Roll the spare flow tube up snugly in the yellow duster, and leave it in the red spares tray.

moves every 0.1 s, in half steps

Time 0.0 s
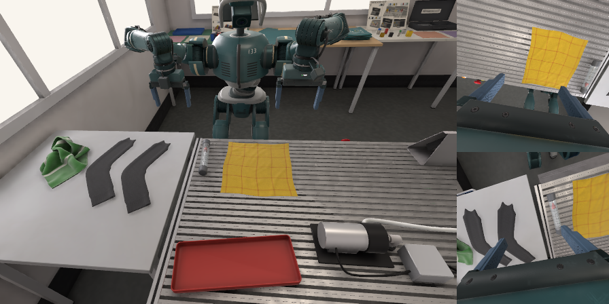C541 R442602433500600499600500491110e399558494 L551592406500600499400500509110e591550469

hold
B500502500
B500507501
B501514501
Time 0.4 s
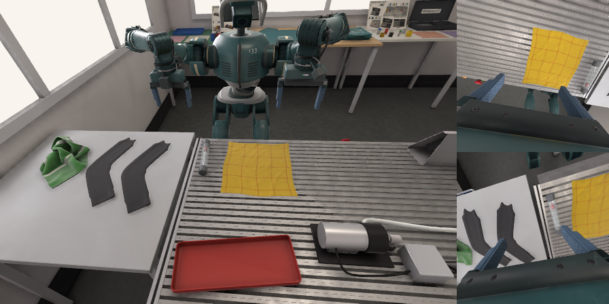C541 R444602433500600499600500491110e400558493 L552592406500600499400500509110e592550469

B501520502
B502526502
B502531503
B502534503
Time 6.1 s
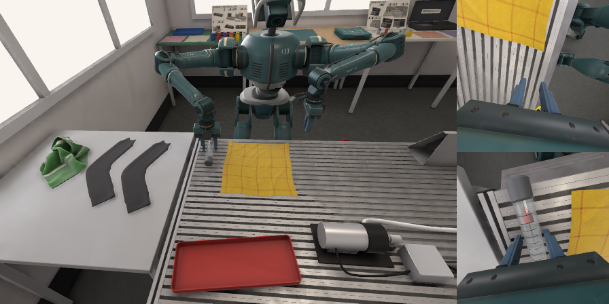C541 R472660435500600500600500499043e426582489 L577638439500600500507500600028e646566466

hold
R500500500500500500493
hold
R500500500500500500493
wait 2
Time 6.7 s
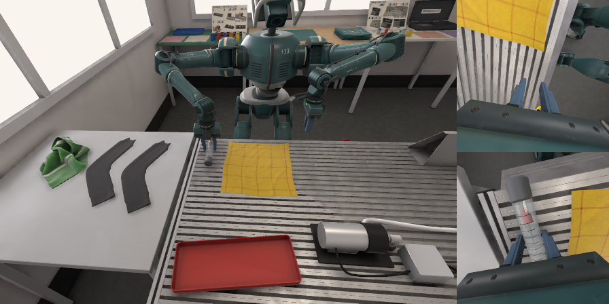C541 R472660435500600500600500499036e426582489 L577638439500600500507500600028e646566466

R500470500
R502442499
R512436498500510500500
R522452496500520500500
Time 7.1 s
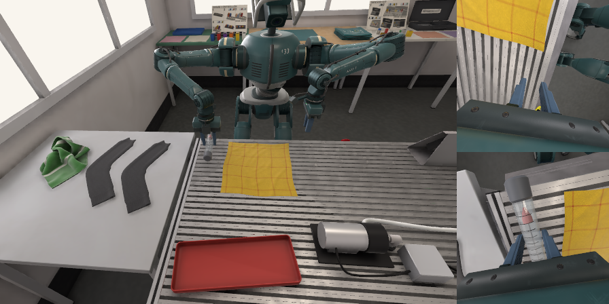C541 R472651435500600500600500497036e425579490 L577637439500600500507500600028e646566466

R537472490500534500500e520478480
R546486487500546500500e527480470
R553494487500552500500
R553498488500550500500
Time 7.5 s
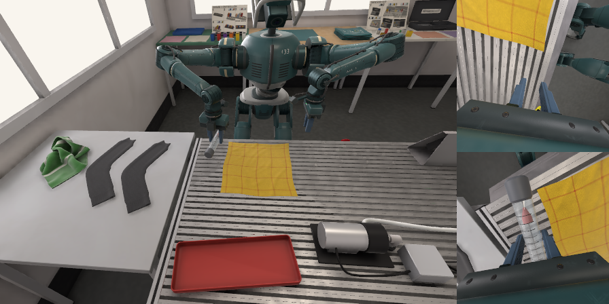C541 R480647433500600500596500472036e430575485 L577638439500600500507500600028e646566466

R553500488500550500500
R551498487500550500500
R553498487500552500500
R553498487500552500500
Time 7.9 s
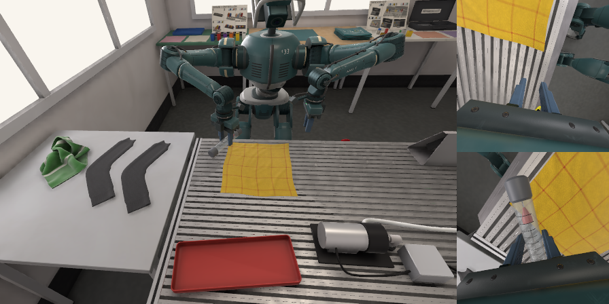C541 R492647430500600500577500436036e438574478 L577637439500600500507500600028e646566466

R553500488500552500500e540486470
R553500488500552500500
R553498487498552501500
R553498487500550500500
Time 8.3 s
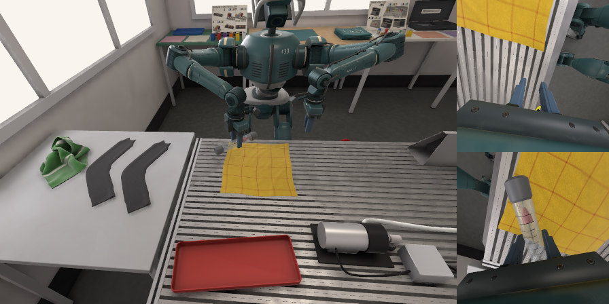C541 R502647428500600500552500414036e446572472 L577637439500600500507500600028e646566466

R551498487500550500500
R551500487500550500500
R551500487500552500500
R551504489500550500500
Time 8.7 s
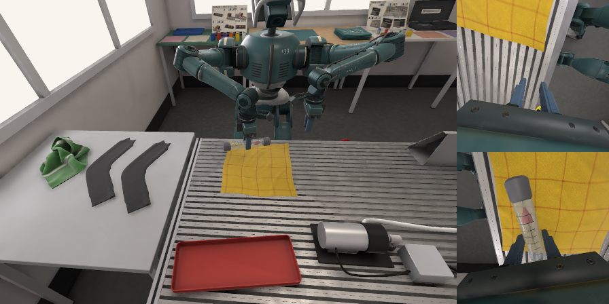C541 R514647425500600500512500401036e456571466 L577638439500600500507500600028e646566466

R545516489498538501500
R538528492498524501500
R528540494500512500500
R521546494e527518486
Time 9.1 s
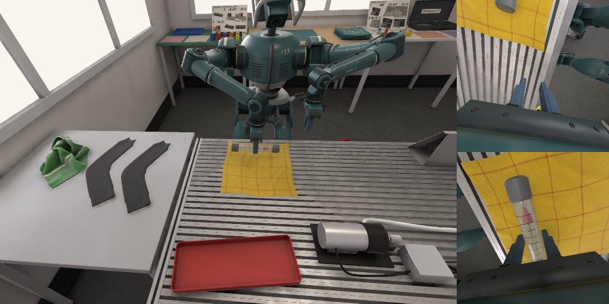C541 R523653423500600500492500400036e463574462 L577638439500600500507500600028e646566466

R511542496
R504530499
R501516502
hold
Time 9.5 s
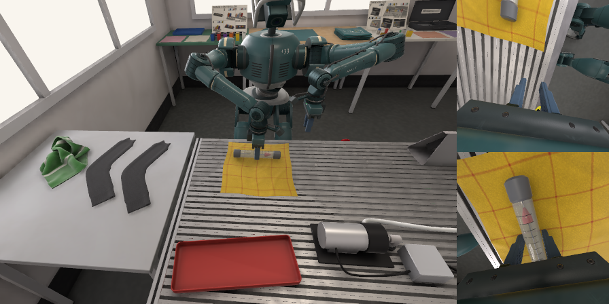C541 R524660422500600500492500400036e466577461 L577638439500600500507500600028e646566466

hold
hold
R500500500500500500516
hold
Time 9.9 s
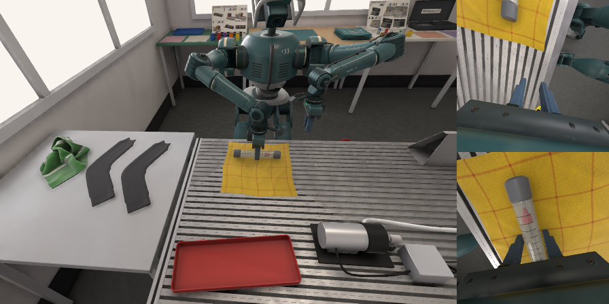C541 R524660423500600500492500400039e466577461 L577638439500600500507500600028e646566466

hold
hold
R500494500
R500468500
